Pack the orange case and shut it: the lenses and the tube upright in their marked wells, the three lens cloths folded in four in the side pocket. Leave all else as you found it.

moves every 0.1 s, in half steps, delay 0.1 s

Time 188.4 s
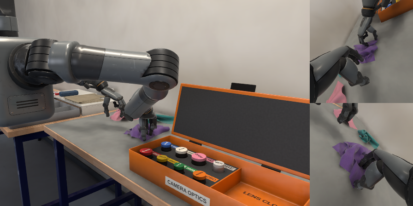C512 R495594514502600505527495596033t517520623i526570624m506570623r487540566e507513408 L454578542502600500401502514055t517489624i527418625m506417624r487460567e341518561

Rt504535489i499485496m500485495r500500497
R500502500t502516495i499490498m500490498r500500497
Rt500500502i500495500m500496501r500500497
Rt499494504i500497501m500500503r500500497
Rt499492504r500500497
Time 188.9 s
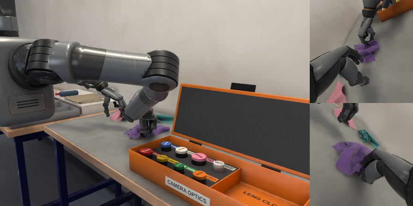C512 R495595515502600506527494596000t519545618i525560623m506556621r487540561e507514407 L454578542502600500401502514055t517489624i527418625m506417624r487460567e341518561

Rt499492504i500498501m500501502
Rt499494503r500501497
Rt499495502m500501501r500501499
Rt499495502m500500501r500501500
Rt500504499i500495499m500496499r500500502
Rt501516494i499490496m500490496
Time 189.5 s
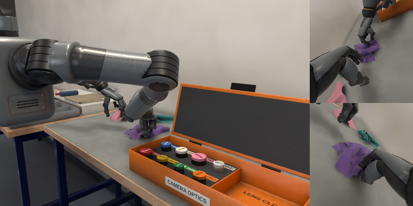C512 R495595515502600506527494596002t518539621i524558624m506557623r487541558e507514407 L454578542502600500401502514055t517489624i527418625m506417624r487460567e341518561

Rt503526487i499485494m500485493r500501500
Ri499486494r500501498
Rt504524487i499485494
Rt504525488m500489495
Rt504525487i499484493m500488494r500501499
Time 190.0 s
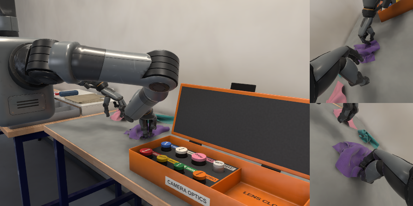C512 R495595515502600506527494596000t518542621i524555624m506551622r486542557e507514407 L454578542502600500401502514055t517489624i527418625m506417624r487460567e341518561

Rt504526487
Ri499483493m500488493
R502500499
R502496499m500487493
R505490497t504527486
R506484494i499483492
R509486487498500501500
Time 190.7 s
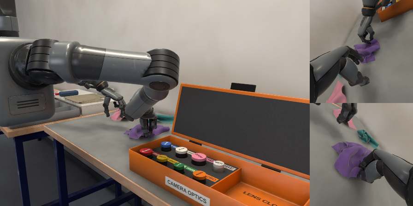C512 R495593514502600506527494596000t517542621i524555624m506551622r486543557e507512406 L454578542502600500401502514055t517489624i527418625m506417624r487460567e341518561

R512492478e500478486
R514498474497500502500
R516500473496500500500
R515500476
R512498478498500501500
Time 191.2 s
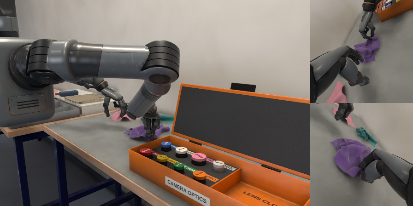C512 R499592508501600503527497596000t517542621i524555624m506551622r486543557e507508402 L454578542502600500401502514055t517489624i527418625m506417624r487460567e341518561

R508500483497500502500 L500500500
R507500488
R503500493
hold
hold
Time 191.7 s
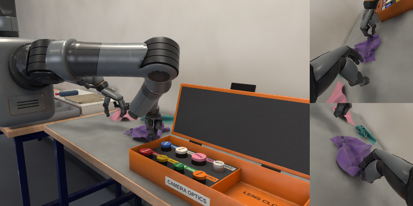C512 R500592505500600502527498596000t517542621i524555624m506551622r486543557e507506400 L454578542502600500401502514055t517489624i527418625m506417624r487460567e341518561

hold
L508502497500496500500t500502500i500498500m500499500
L516504495499490498500
L524506489499484498500
L534510486500480500500
L541512483500476500500
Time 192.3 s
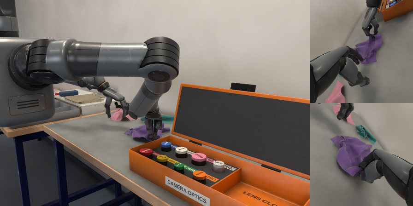C512 R500592505500600502527498596000t517542621i524555624m506551622r486543557e507506400 L458579541502600499400502505058t517490624i527416625m506417624r487460567e346523561

L548514479500472500500
L553516478500470500500
L553516478502472499500
L543518482502482499500
R500500500 L535518485
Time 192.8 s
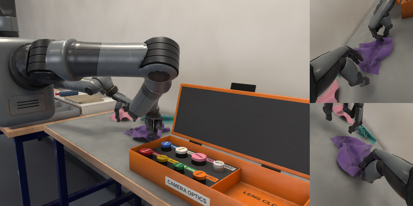C512 R501592505500600502527498596000t517542621i524555624m506551622r486543557e507506400 L470583536502600500402502483058t517490624i527416625m506416624r487460567e358534559

L524516489
L517512494500500500500
L509506496
hold
L499500498
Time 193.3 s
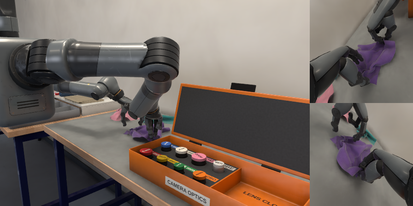C512 R501592505500600502527498596000t517542621i524555624m506551622r486543557e507506400 L476587533502600500402502479058t517490624i527416625m506416624r487460567e365538557

hold
hold
L500500500500500496500
L499502498502500492500
L499504498503500486500
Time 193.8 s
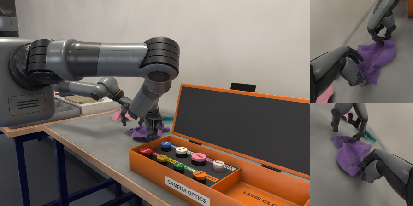C512 R501592505500600502527498596000t517542621i524555624m506551622r486543557e507506400 L476587533504600500402504479058t517490624i527416625m506416624r487460567e364539557

L498506497504500483500
L500508496504500481500
L500510496505500478500
L500514496504500483500e477522486
L498520497502500492500e487514491
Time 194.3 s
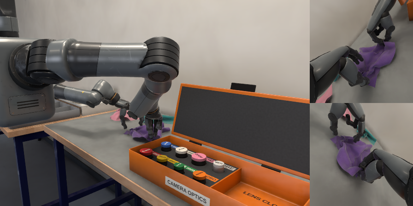C512 R501592505500600502527498596000t517542621i524555624m506551622r486543557e507506400 L477589532520598504404521480058t517490624i527416625m506416624r487460567e357545554

L499520498
L500516500
L501510502
L500508500
hold
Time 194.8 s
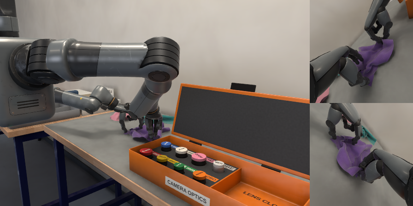C512 R501592505500600502527498596000t517542621i524555624m506551622r486543557e507506400 L477593532522597505405523480058t517490624i527416625m506416624r487460567e357547553

hold
hold
L500502500
hold
L500504500
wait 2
L497504502
L495504503
L492502505
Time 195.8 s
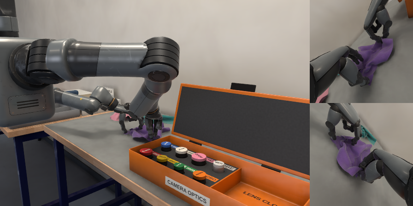C512 R501592505500600502527498596000t517542621i524555624m506551622r486543557e507506400 L476594532522597505405522480057t517489624i527416625m506416624r487460567e356547553

L488502508
L483502511t499502499
L480502510t499503499
L480502510
L481502512
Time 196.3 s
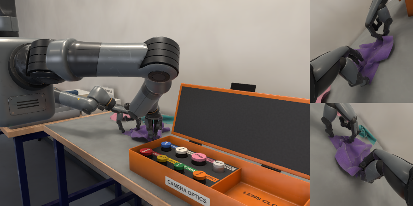C512 R501592505500600502527498596000t517542621i524555624m506551622r486543557e507506400 L472594534522597505405522480057t517490623i527416625m506416624r487460567e352546553

L483502511t499503500
L485502507
L490502506t498503501
L493502504
Lt498504501
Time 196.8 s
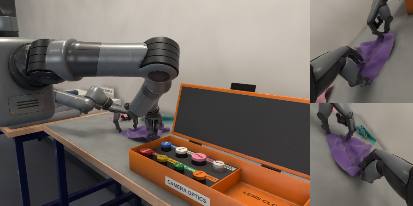C512 R501592505500600502527498596000t517542621i524555624m506551622r486543557e507506400 L469594536522597504405523480057t517490623i527416625m506416624r487460567e349545554

hold
Lt498505500
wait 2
L499504503499500503500t498506499
L501506502499500506500
L504506500498500508500
L506506498498500511500
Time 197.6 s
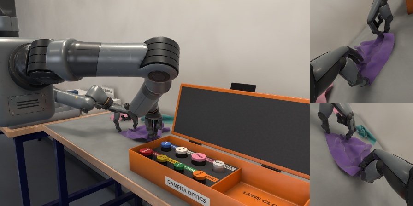C512 R501592505500600502527498596000t517542621i524555624m506551622r486543557e507506400 L469594536519598504404520480058t517491623i527416625m506416624r487460567e349544554

L509508496497500514500
L511508498496500517500
L511508498496500517500
L509508496497500514500t501502500
L507506496498500508500t502500501
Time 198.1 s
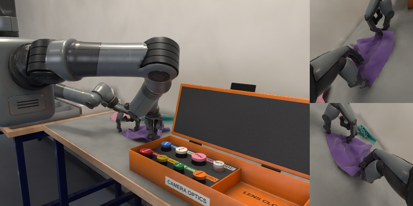C512 R500592505500600502527498596000t517542621i524555624m506551622r486543557e507506400 L471595536506600501402506479062t514494623i527416625m506416624r487460567e357541556

L505504497499500506500t503499501
L502502496t504498501
Lt504491500i500503500m500503500r500500499
Lt503483499i499507499m500507499r500500497
Lt503475498i499511499m500510498
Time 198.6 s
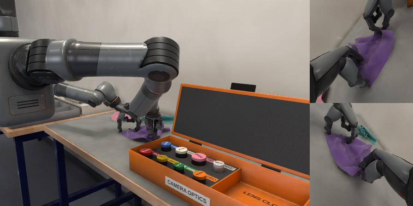C512 R500592505500600502527498596000t517542621i524555624m506551622r486543557e507506400 L471596535501600500402501479059t515493623i527417625m506418624r487460566e360540557

Lt502480498m500509499r500500497
Lt501489499i500506500m500506500r500500497
Lt501498500i500504500m500505501r500500497
L500500500500500500500t500501501r500500497
Li500502500r500500497
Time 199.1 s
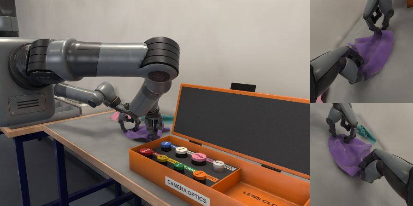C512 R501592505500600502527498596000t517542621i524555624m506551622r486543557e507506400 L472596535501600500402501479027t517473622i526429624m506430624r487460561e361540557

Lt501491498i499507499m500506498r500499498
Lt502479493i499513497m500512496
Lt503470488i499517495m500516494r500499499
Lt503476490i499514496m500513496r500499499
Lt502486494i499510497m500509497r500499498
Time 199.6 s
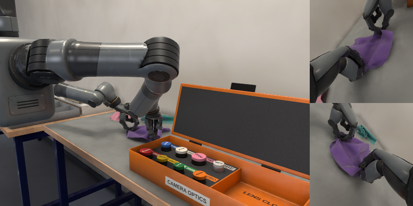C512 R501592505500600502527498596000t517542621i524555624m506551622r486543557e507506400 L472596535501600500402501479000t519455617i525440622m506443620r487458558e361540557

Lt502485494i499512497m500509498
Lt502484493i499513496m500509497r500499499
Lt502482492i499515496m500510497
Lt502481491i499515495m500511496
Lt503480490i499516494m500512495
Lt503478489i499516493m500512494
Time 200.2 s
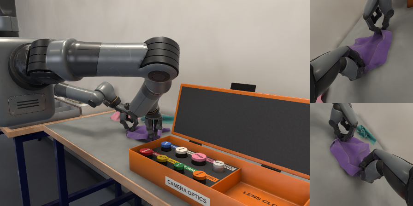C512 R501592505500600502527498596000t517542621i524555624m506551622r486543557e507506400 L472596535501600500402501479000t518456619i525442624m506446622r486457557e361540557

Li499516494m500512494
hold
L500502500i499517494m500513494
Lt503477488i499517493
Lt503476488i499517493
Li499517492m500513493
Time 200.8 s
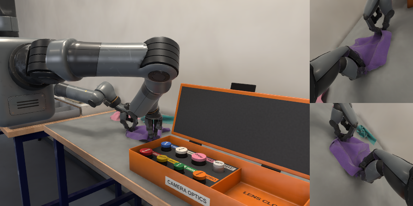C512 R501592505500600502527498596000t517542621i524555624m506551622r486543557e507506400 L472596535502600500402502479000t518456620i524443624m506447623r486457557e361540557

Lt503475487i499518492m500514493
Li499514494
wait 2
Li499515493
L501502502m500514492
L501500502e502492503
L501496502
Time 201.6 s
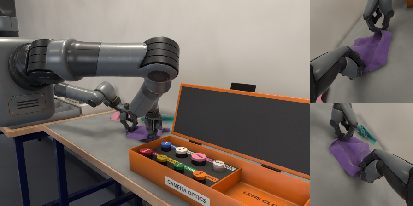C512 R500592505500600502527498596000t517542621i524555624m506551622r486543557e507506400 L472596535501600500402501479000t518454620i524446624m506447623r486457557e361539557

L500490500
L500488500
L500486500
L500488500
L500490500
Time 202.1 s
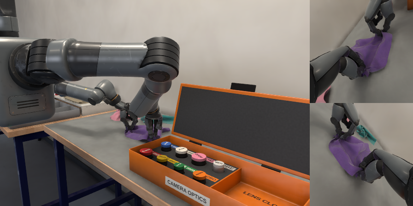C512 R501592505500600502527498596000t517542621i524555624m506551622r486543557e507506400 L472593535501600500402501479000t518454620i524446624m506447623r486457557e361538558

hold
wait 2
L500498500t503477488m500513493
L500496500t501492496i500502498m500501498r500501502
L500494500t499519504i501487502m500481502r500503506
L500492500t499537504i502474501m500472502r500501507
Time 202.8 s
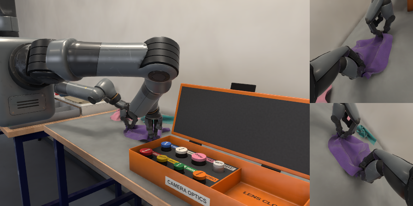C512 R501592505500600502527498596000t517542621i524555624m506551622r486543557e507506400 L472592535501600500402501479000t518454620i524444624m506446623r487458558e361537558

L500490500t499540504i502477501m500473502r500501506
L500490500t500525501i502480500m500481500r500500505
L500490500r500501503
L501490502m500496500
L504492502
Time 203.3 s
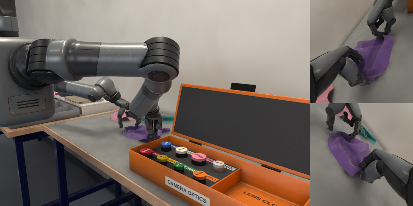C512 R501592505500600502527498596000t517542621i524555624m506551622r486543557e507506400 L472589535501600500402501479062t517493624i527415625m506414625r487460566e361536558

L507496503t500499500
L508500505
L509500506
L508500505
L507500503
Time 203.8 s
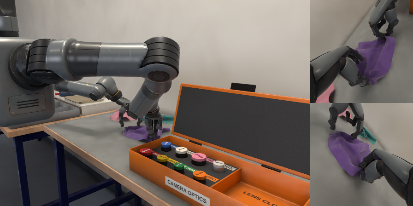C512 R501592505500600502527498596000t517542621i524555624m506551622r486543557e507506400 L474588537501600500402501479062t517492624i527415625m506414625r487460567e363536558

L505500504
hold
L501498502
hold
L500500500
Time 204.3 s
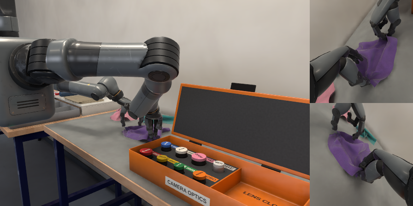C512 R501592505500600502527498596000t517542621i524555624m506551622r486543557e507506400 L475588537501600500402501479062t517492624i527415625m506414625r487460567e363536558

hold
hold
L499504498
L499506498
L498510497
L496514498
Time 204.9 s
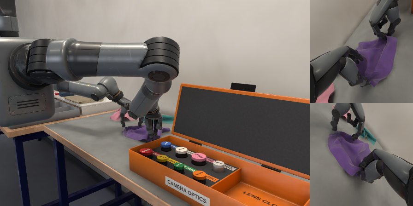C512 R501592505500600502527498596000t517542621i524555624m506551622r486543557e507506400 L475590537501600500402501479062t517492624i527415625m506414625r487460567e363537558

L496520498
L499522498
L499520498
L500516500
L500512500
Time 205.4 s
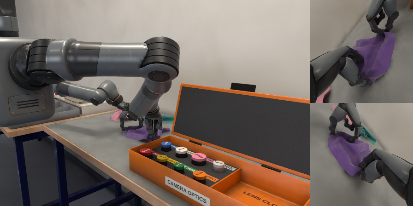C512 R501592505500600502527498596000t517542621i524555624m506551622r486543557e507506400 L474595536501600500402501479062t517492624i527415625m506414625r487460567e363539557

L500510500t500501500m500501500
Lt500496500i500502500m500503500r500500499
Lt500490500i500504500m500506499r500500497
Lt500488499i500506500m500506499
Lt500490499r500500497
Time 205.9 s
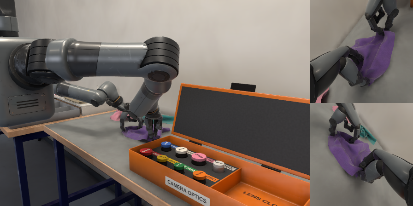C512 R500592505500600502527498596000t517542621i524555624m506551622r486543557e507506400 L474596536501600500402501479054t517489624i527418625m506419624r487460564e363540557

Li500504499m500503500r500500497
Lt500494499i500505499m500505500r500500497
Lt500492499i500505499m500505499r500500497
Lt501492500i500504500m500505500r500500497
Lt501492500i500504500m500504500
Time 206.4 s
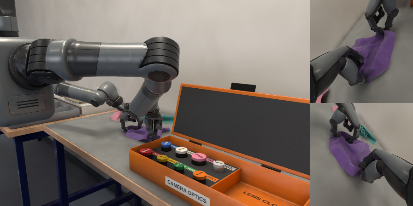C512 R500592505500600502527498596000t517542621i524555624m506551622r486543557e507506400 L474596536501600500402501479039t517481623i526425624m506425624r487460560e363540557

Li500504500m500504500r500499498
Lt501493499i500504500m500504500
Lt500493499i500504500m500504500r500499499
Lt500493499i500504500m500504500r500499499
Lt500494499m500504500r500499499
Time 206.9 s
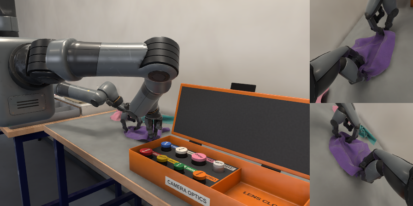C512 R500592505500600502527498596000t517542621i524555624m506551622r486543557e507506400 L474596536501600500402501479027t517474623i526431624m506431624r487458558e363540557

Lt500494499i500503499m500504499r500499499
Lt500495499i500503499r500499499
Li500503500m500503500
Lt500497500m500502500
Lt500497500i500502500m500502500
Lt500497500i500503500m500502500
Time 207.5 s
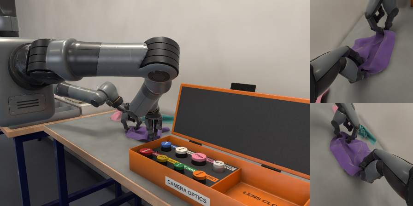C512 R501592505500600502527498596000t517542621i524555624m506551622r486543557e507506400 L474596536501600500402501479016t517468622i525436624m506436623r486457556e363540557

Lt500497500m500503500
Lt500497500i500503500
Lt500496500i500503500m500503500
Lt501496499
Lt501496499i500503499m500503499
